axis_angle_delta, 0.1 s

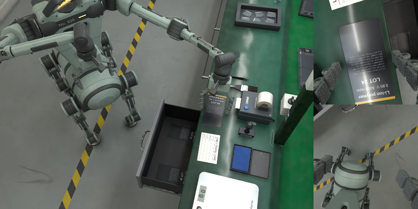R 480 -40 428, 0 0 -100, 0 -100 0, 116. L 741 357 256, 19 -20 -96, -71 -71 0, 97. Camera 1263 -159 1370, -50 23 -83, 49 87 -5

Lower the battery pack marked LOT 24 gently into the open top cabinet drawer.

right position: 0.0 0.0 0.0
left position: -0.1 0.0 -0.4
